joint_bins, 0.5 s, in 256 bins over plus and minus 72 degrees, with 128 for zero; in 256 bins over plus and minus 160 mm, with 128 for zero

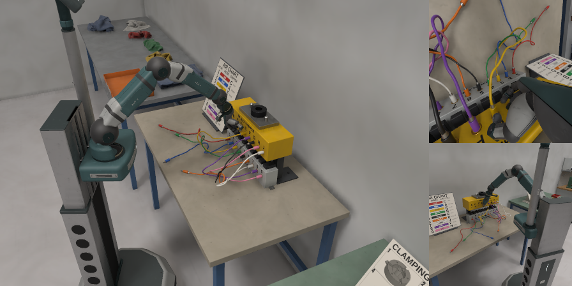R joints -31 44 87 20 -106, 646 304 1033, 75 -23 -62, -31 70 -64, 15, tips 17 26 106, 17 68 108, 6 43 73. Torso joints 749. Base. Camera 516 -1315 2060, 0 83 -56, 100 0 -1

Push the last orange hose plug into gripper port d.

126 119 133 146 186 40 128 128 128 128 128 128 128 128 129 128 128 128 128
